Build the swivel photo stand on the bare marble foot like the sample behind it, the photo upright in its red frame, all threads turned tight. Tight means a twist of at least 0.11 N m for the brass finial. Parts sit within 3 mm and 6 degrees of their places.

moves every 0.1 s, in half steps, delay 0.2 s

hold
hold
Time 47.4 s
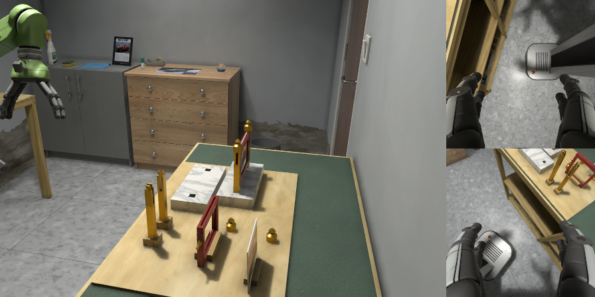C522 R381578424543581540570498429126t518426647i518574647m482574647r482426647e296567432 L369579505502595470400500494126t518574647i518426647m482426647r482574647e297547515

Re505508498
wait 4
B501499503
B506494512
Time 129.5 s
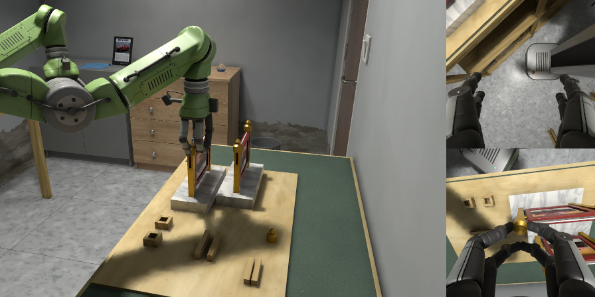C522 R486590472500600500529500596018t519483645i518517646m482504642r482495642e423551433 L391579513517595475417500444126t518574647i518426647m482426647r482574647e323548486

hold
hold
R497496497500514500500
R496496495500528500500e497498499
R493496494500536500500
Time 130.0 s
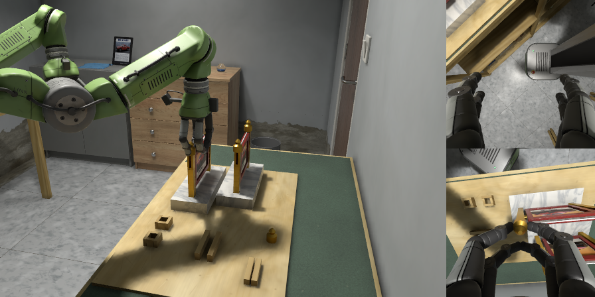C522 R486590472500600500530500596018t519483645i518517646m482504642r482495642e423551433 L391579513517595475417500444126t518574647i518426647m482426647r482574647e323548486

R493496494500536500500
R496496495502534499500
R496496495502534499500
R493496494500536500500
R493496494501536502500
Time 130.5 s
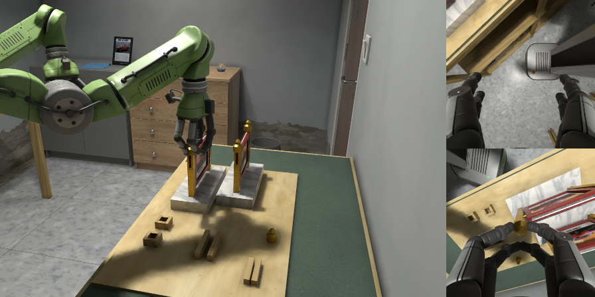C522 R485590471501600500558499582018t518483645i518517646m482504642r482495642e422552433 L391579513517595475417500444126t518574647i518426647m482426647r482574647e323548486

R494496496501536502500
R494496496500536500500
R492496497500536500500
R491496495500536500500
R492496497500534500500
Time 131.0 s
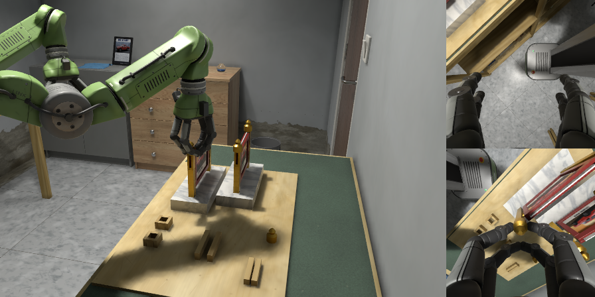C522 R484590470501600500581500559018t518483645i518517646m482504642r482495642e422553432 L391579513517595475417500444126t518574647i518426647m482426647r482574647e323548486

R492496497500532500500
R494496496502522499500
Re490464493
R497496499500502500500
hold
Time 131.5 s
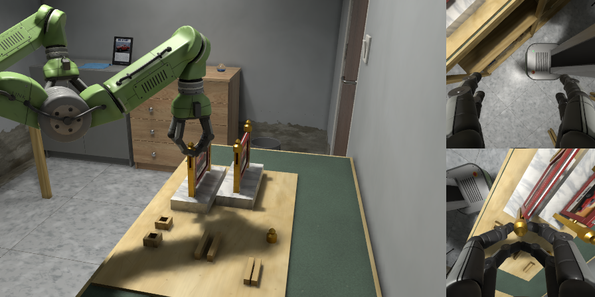C522 R483590469501600500593499538018t518484645i518517646m482504642r482495642e421555432 L391579513517595475417500444126t518574647i518426647m482426647r482574647e323548486

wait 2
Rt500515494i500477490m500485492r500515492
Rt499500500i500499500m500499500r500501500
Rt500499500i500501500m500501500r500499500
R498498496t500499500i500501500m500501500r500499500
Rt501499499i500501499m500501499r500499499
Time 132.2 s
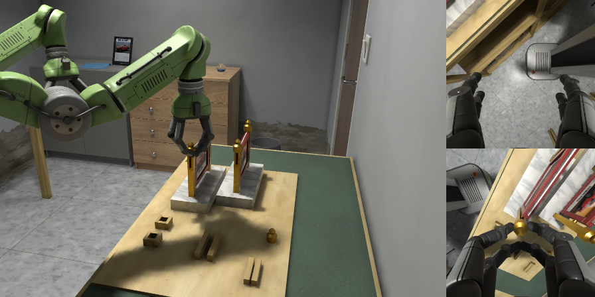C522 R483590470501600500593500537019t517483646i518518646m482505642r482494642e421555432 L391579513517595475417500444126t518574647i518426647m482426647r482574647e323548486

Rt500498500i500501500m500502500r500498500
Rt500496500i500503500m500503500r500497500
Rt500497500i500503500
Ri500502500m500509502r500492502
Rt501500501m500511503r500490503
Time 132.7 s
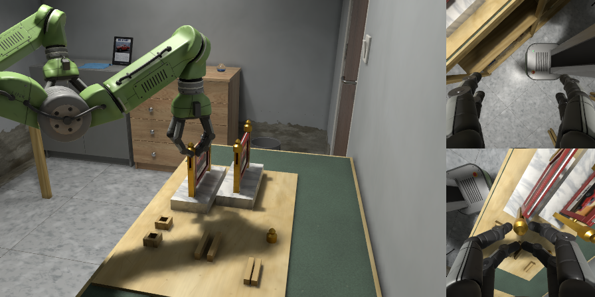C522 R483590469501600500593500537027t518478646i518521646m482509642r482490642e421555432 L391579513517595475417500444126t518574647i518426647m482426647r482574647e323548486

Rt501500501m500511503r500490503
Rt500499501m500507502r500493502
Rt500499500i500501500m500505501r500496501
Rm500503501r500497501
hold
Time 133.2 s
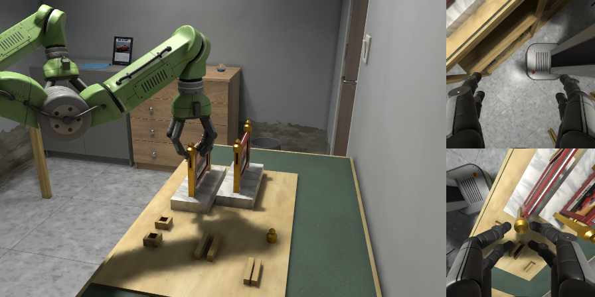C522 R483590469501600500593500537030t518477647i518523646m482521646r482479646e421555432 L391579513517595475417500444126t518574647i518426647m482426647r482574647e323548486

hold
hold
R497500499
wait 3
R500476500t500497500i500502500m500503500r500497500
R501456497500498500500
R508454492503484497500
R515468485503468492500i500501500e497480493
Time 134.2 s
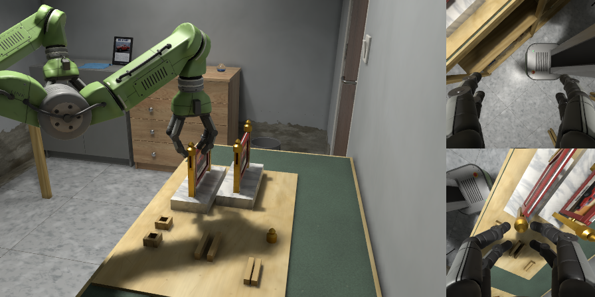C522 R483587469501600500593499537033t518475646i518524646m482524647r482476647e421554432 L391579513517595475417500444126t518574647i518426647m482426647r482574647e323548486

R526486475504448483500e494500485
R535502470504432479500
R537512469501426478500
R534512472497424477500
R530516474491424475500
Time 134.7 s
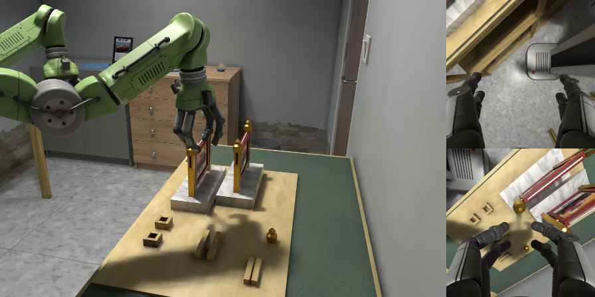C522 R490583464512599505568488572036t518474646i518526646m482526647r482474647e420551429 L391579513517595475417500444126t518574647i518426647m482426647r482574647e323548486

R529516476490424476500
R527514477486426478500
R527514477482426479500
R527516477480426480500
R527516477479424483500
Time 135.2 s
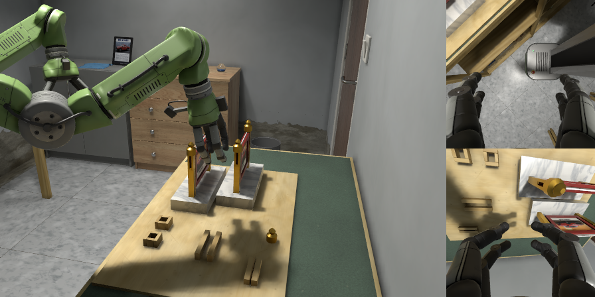C522 R499587458526596510503489599036t518474646i518526646m482526647r482474647e417556425 L391579513517595475417500444126t518574647i518426647m482426647r482574647e323548486

R525516478476426484500
R523514479474426485500
R524516481473426488500
R526516480472426491500
R526516480473426492500
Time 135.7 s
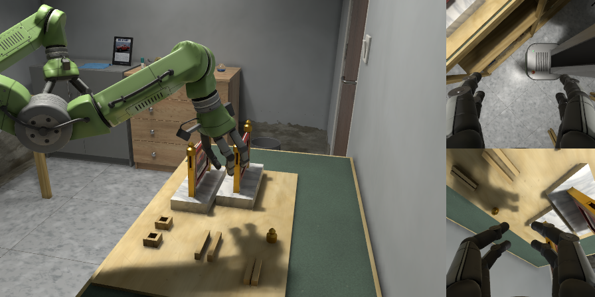C522 R507591452532594511439512578036t518474646i518526646m482526647r482474647e417556423 L391579513517595475417500444126t518574647i518426647m482426647r482574647e323548486

R525516478472424495500
R524516481473424499500
R526518480472424501500
R526518480473426503500
R526520480474424505500
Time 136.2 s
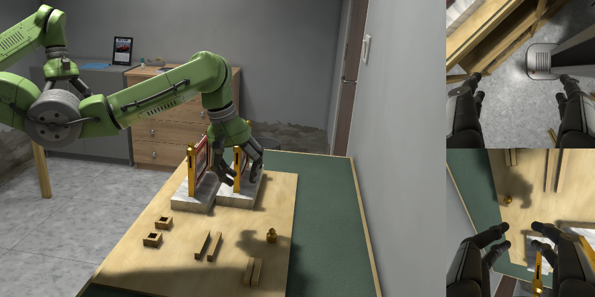C522 R513596448530595509407527524036t518474646i518526646m482526647r482474647e422554422 L391579513517595475417500444126t518574647i518426647m482426647r482574647e323548486

R528520479477424508500
R528522479479424511500e552464504 Le500502500
R528526479481424512500
R529530481485424515500
R527538482486424519500
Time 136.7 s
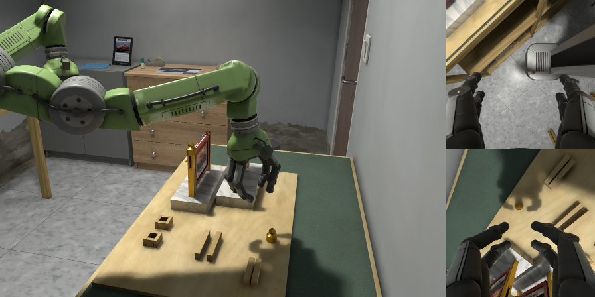C522 R522603442517599504417516447036t518474646i518526646m482526647r482474647e434548423 L391579513517595475417500444126t518574647i518426647m482426647r482574647e323548486

R525540482490426517500
R514542487494448511500
R507540495496470506500
R499524498499488503500
hold
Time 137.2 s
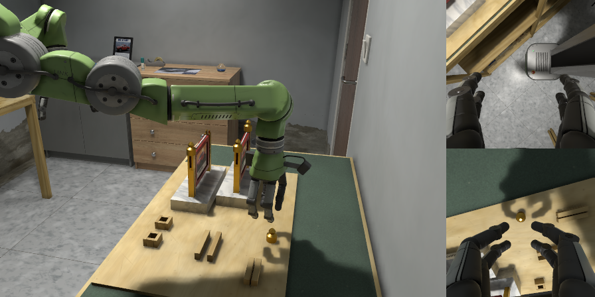C522 R528614438501600500459500409036t518474646i518526646m482526647r482474647e451538424 L391579513517596475417500444126t518574647i518426647m482426647r482574647e323548486

hold
hold
hold
hold
R496516502t500502500i500497500m500497500r500503500
R493534503t500505499i500492498m500492498r500508498
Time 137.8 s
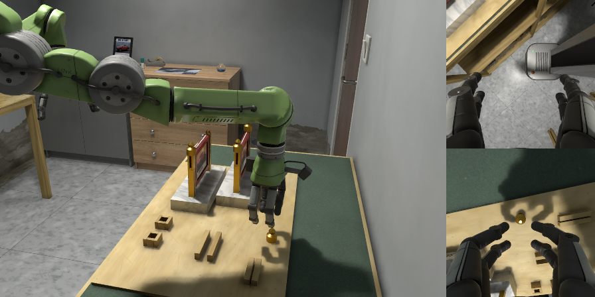C522 R528616438500600500462500408036t518474646i518526646m482526647r482474647e453538425 L391579513517595475417500444126t518574647i518426647m482426647r482574647e323548486

R492546501t500501500i500498500m500497500r500503500
R496544502t500501500m500500501r500500501
R498536501m500502501
R498524501
R497510499
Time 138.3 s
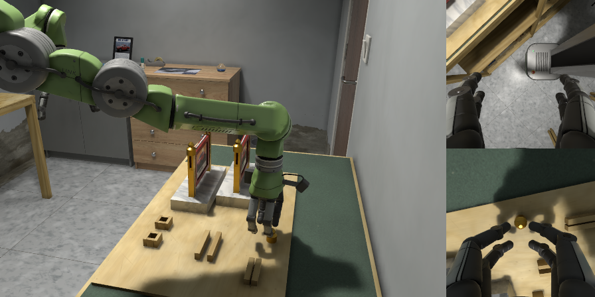C522 R527623438500600500462500408029t518476646i518521646m482522646r482479646e454539425 L391579513517596475417500444126t518574647i518426647m482426647r482574647e323548486

hold
hold
Rt500502500i500498500m500497500r500504499
Rt500507500i500492500m500495500r500506499
Rt500509500i500494500m500495500
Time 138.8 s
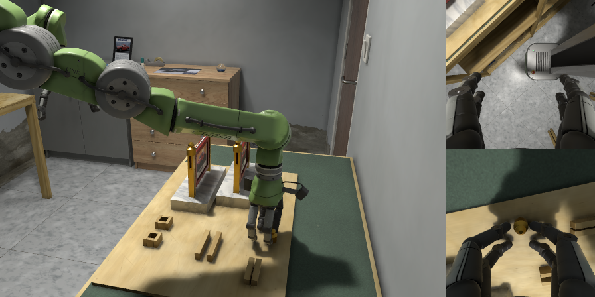C522 R527628438500600500462500408030t518477646i518523646m482523647r482477647e455540425 L391579513517596475417500444126t518574647i518426647m482426647r482574647e323548486

Rt500504500m500495500r500505500
Rt500498500i500501500m500495500r500504500
Rt500501500i500498500m500498500r500502501
Rt500508498i500490497m500492497r500507497
Rt500515495i500481493m500485493r500515493
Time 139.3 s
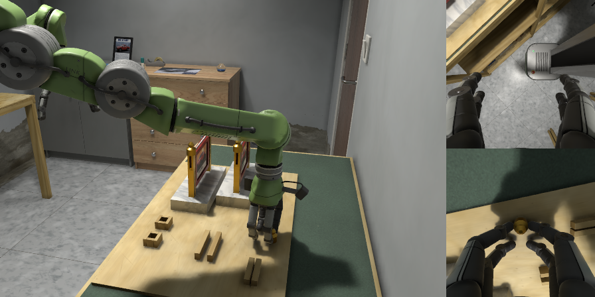C522 R527628438500600500462500408023t518481647i518520647m482517647r482484646e455540425 L391579513517596475417500444126t518574647i518426647m482426647r482574647e323548486

Rt500518493i500475489m500480490r500520490
Rt500516493m500486493r500514493
Rt500517493i500474489m500488495r500511495
hold
hold
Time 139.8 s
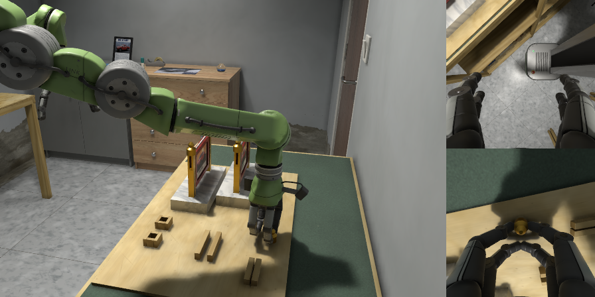C522 R527628438500600500462500408019t518483647i518519647m482506642r482494642e455540425 L391579513517596475417500444126t518574647i518426647m482426647r482574647e323548486

R496476500500498500500
R490454502500496500500
R471430508500486500500
R452416519500474500500
R437410541500464500500
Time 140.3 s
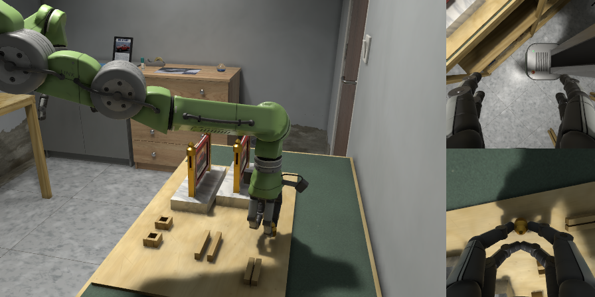C522 R526622438500600500464500407019t518484647i518518647m482505643r482494642e453540425 L391579513516596475417500444126t518574647i518426647m482426647r482574647e323548486

R431414563498456501500
R431422581498450501500
R434428588499448503500
R436436593499444503500
R439440599499442503500
